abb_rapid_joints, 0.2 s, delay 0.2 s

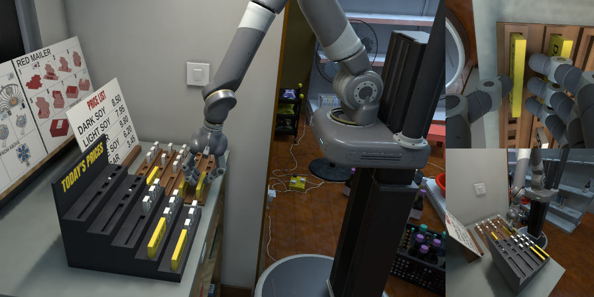R joints -5 30 8 125 -31 20 38, 528 82 914, 17 -2 -98, 98 -13 17, 17, tips 0 -21 176, 30 19 178, 0 19 178, -30 19 178. Torso joints 822. Base. Camera 478 1088 1541, -1 -89 -46, -100 -1 4
MoveAbsJ [-4.5,29.7,8.4,125.1,-30.6,20.3,37.9], vmax, fine, tool0;
g_MoveTo 16.7;
Set_thumb [0.0,-20.6,175.6];
Set_index [30.3,18.9,177.9];
Set_middle [0.0,19.3,177.7];
Set_ring [-30.3,18.6,177.9];
Set_torso [822.0];
Set_base [0.0,0.0,0.0];

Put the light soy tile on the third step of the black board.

MoveAbsJ [-5.4,30.9,7.2,125.1,-30.9,18.7,39.1], vmax, fine, tool0;
g_MoveTo 16.6;
Set_thumb [0.0,-20.4,175.5];
Set_index [30.3,18.3,177.8];
Set_middle [0.0,19.4,177.7];
Set_ring [-30.3,18.1,177.8];
Set_base [-0.1,0.0,0.0];
